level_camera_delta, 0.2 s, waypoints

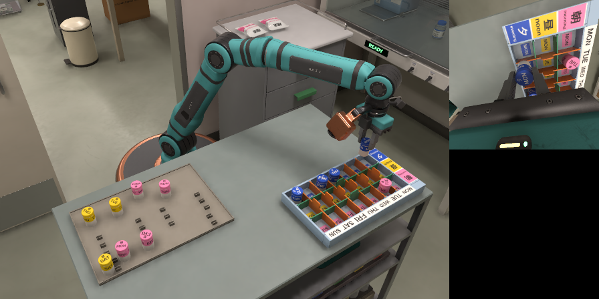R 438 866 1027, -1 100 0, 53 0 -85, 33. Base. Camera 1869, -1 65 76, 100 2 0

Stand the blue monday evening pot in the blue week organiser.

R522506510501500499494 B500500500
